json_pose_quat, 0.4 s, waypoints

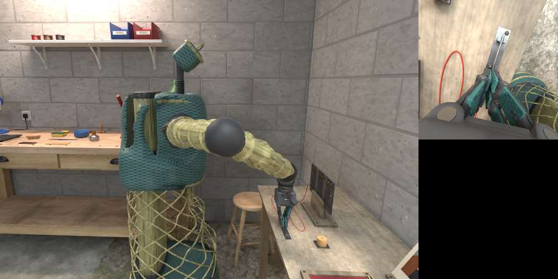R 547 -355 725, 1 0 -100, -100 0 -1, 3. Base. Camera 265 -1426 1326, -4 98 -22, 100 4 0
{"arm": {"position": [0.547, -0.355, 0.725], "rotation": [0.004, -0.708, 0.706, -0.001], "gripper": 0.003}, "base": [0.000, 0.000, 0.000]}

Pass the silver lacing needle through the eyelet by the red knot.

{"arm": {"position": [0.568, -0.333, 0.804], "rotation": [0.004, -0.823, 0.564, -0.071], "gripper": 0.000}}
